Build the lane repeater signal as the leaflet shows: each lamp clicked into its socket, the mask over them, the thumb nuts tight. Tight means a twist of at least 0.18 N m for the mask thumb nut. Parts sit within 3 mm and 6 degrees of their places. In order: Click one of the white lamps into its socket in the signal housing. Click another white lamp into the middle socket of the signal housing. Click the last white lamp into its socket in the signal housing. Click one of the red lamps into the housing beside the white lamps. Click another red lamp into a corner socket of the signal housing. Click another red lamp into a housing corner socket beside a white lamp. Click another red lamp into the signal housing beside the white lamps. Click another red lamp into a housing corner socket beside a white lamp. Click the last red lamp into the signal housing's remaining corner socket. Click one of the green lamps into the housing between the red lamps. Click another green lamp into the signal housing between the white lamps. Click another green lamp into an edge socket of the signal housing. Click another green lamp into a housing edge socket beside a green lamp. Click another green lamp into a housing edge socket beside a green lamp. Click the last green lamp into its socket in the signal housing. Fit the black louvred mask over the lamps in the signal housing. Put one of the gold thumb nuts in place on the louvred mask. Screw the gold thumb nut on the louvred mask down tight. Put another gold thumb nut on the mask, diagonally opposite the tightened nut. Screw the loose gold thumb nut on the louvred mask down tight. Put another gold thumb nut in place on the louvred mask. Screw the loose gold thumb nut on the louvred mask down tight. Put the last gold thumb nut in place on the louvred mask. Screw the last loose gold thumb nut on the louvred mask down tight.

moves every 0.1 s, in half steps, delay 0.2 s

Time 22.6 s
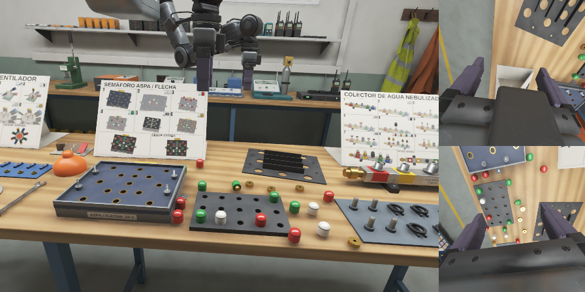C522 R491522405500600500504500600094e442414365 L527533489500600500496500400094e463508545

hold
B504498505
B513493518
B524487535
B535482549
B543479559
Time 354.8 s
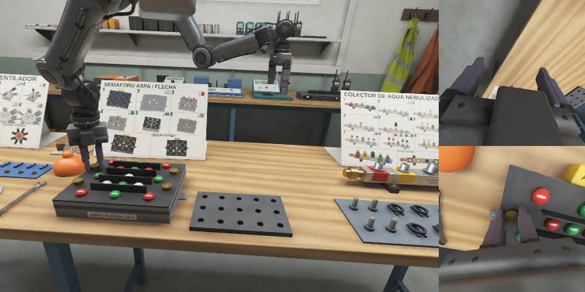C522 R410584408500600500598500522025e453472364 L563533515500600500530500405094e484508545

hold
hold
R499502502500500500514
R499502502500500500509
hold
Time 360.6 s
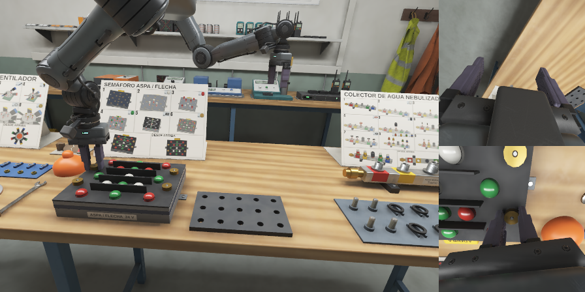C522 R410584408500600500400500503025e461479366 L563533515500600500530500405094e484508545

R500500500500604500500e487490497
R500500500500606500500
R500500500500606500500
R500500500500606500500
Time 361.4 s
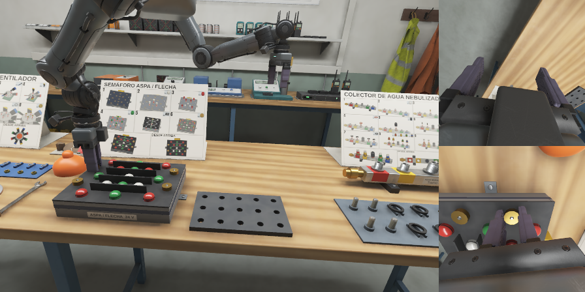C522 R410584408500600500506500600025e455473364 L563533515500600500530500405094e484508545

R499502502500606500500
R499502502500606500500e497500500
R499502502500604500500e502506501
R501502498500606500500
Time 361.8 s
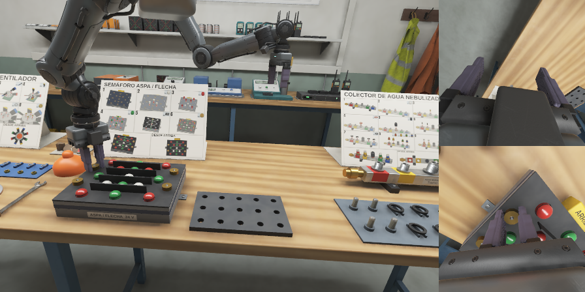C522 R410584408500600500576500564025e453472364 L563533515500600500530500405094e484508545

R501502498500584500500
R498500499500542500500
hold
R500500500
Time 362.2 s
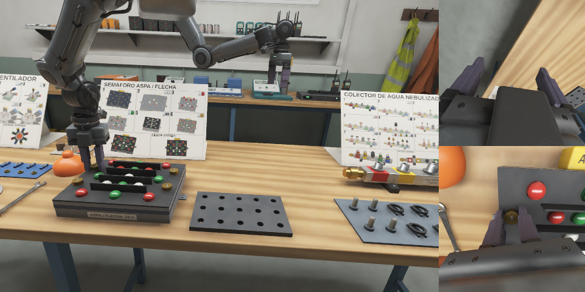C522 R410585408500600500599500514025e452471363 L563533515500600500530500405094e484508545

hold
R500500500499500502515
R500500500499500502511
hold
hold
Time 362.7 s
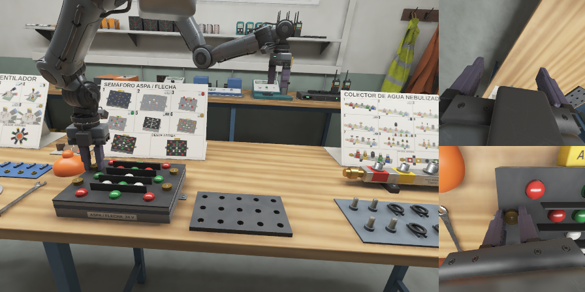C522 R410585408500600500599500513025e452471363 L563533515500600500530500405094e484508545

hold
hold
R500488500
R500468500e511492493
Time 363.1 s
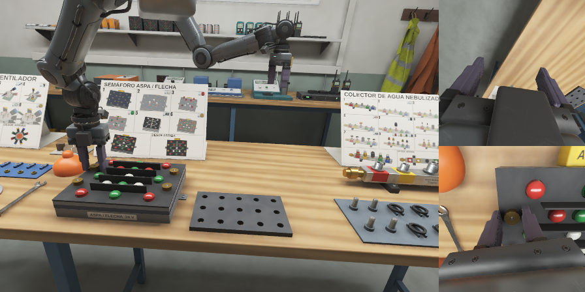C522 R410585408500600500599500513036e452471363 L563533515500600500530500405094e484508545

R498442499e524492489
R502420501e531490487
R500406500501500498540e523478485
R498402499500500497540e508466483
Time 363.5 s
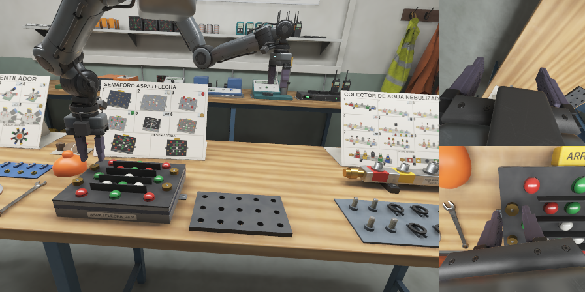C522 R410572408499600500599501513036e457469361 L563533515500600500530500405094e484508545

R500412497498500499540
R500430500500500500540
R500456500500500500540
R500482500498500499527
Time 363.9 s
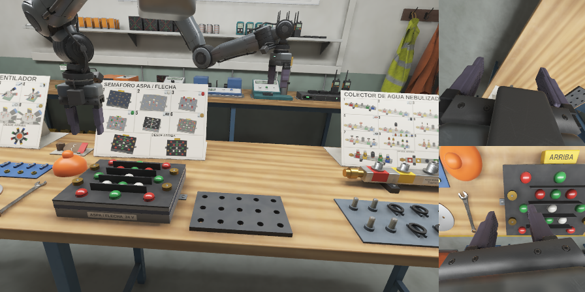C522 R410553408500600500599500513067e458461358 L563533515500600500530500405094e484508545

hold
hold
R500500500
hold
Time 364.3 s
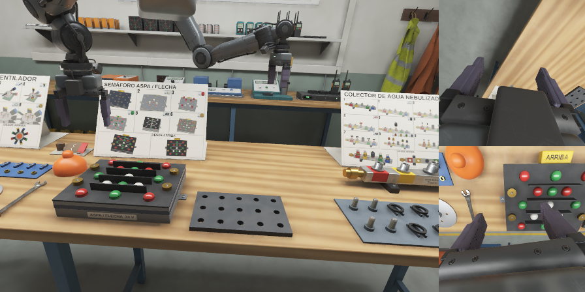C522 R410551408500600499599500513094e458460358 L563533515500600500530500405094e484508545

hold
hold
hold
hold
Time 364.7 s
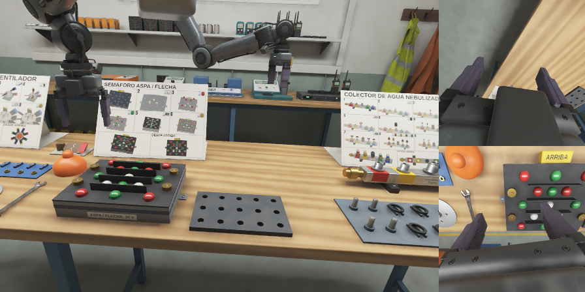C522 R410551408500600499599500513094e458460358 L563533515500600500530500405094e484508545

hold
hold
hold
hold
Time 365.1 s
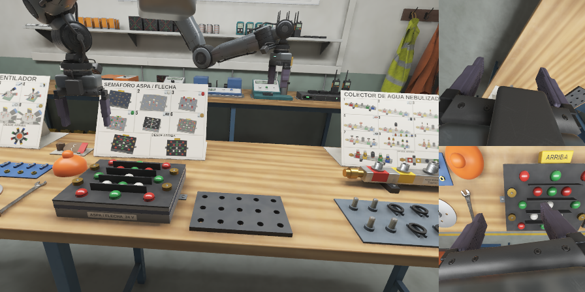C522 R410551408500600499599500513094e458460358 L563533515500600500530500405094e484508545

done
